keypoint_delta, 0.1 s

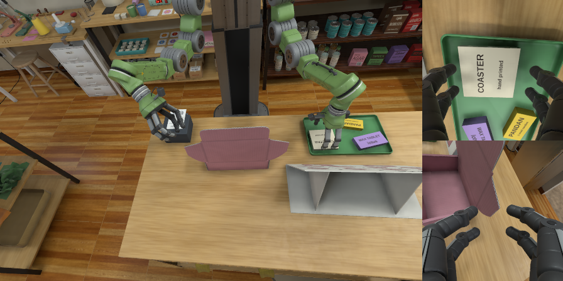R -212 594 445, 56 64 -53, -39 -36 -85, 40, tips 18 -28 146, 18 28 146, -18 28 147, -18 -28 146. L 354 787 511, 0 100 0, 2 0 100, 104, tips 18 60 146, 18 -60 147, -18 -60 147, -18 60 147. Base. Camera 829, -12 83 55, 99 14 0

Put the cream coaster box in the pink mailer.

R500500500502502503498499496t500501500i500500500m500500500r500500500 L500516496t500500501i500500500m500500500r500500501 B500500500
